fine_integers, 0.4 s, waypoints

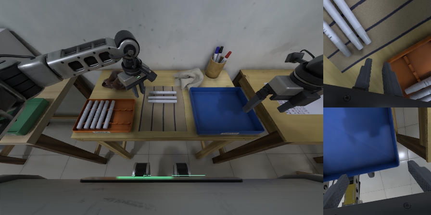R 310 -348 138, 0 0 -100, 0 -100 0, 110. L 438 100 72, 0 0 -100, -68 73 0, 21. Base. Head 0 56. Camera 111 0 440, 56 0 -83, 0 -100 0
30974,-34754,13807,-31409,-13,-2,11000,43811,9997,7198,-11535,29212,-26,2062,0,0,0,-12,9798

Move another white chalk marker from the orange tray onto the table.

30961,-34752,13815,-31418,-13,-3,11000,39422,17724,6557,-4704,31061,32,2062,-1,0,1,-33,9777
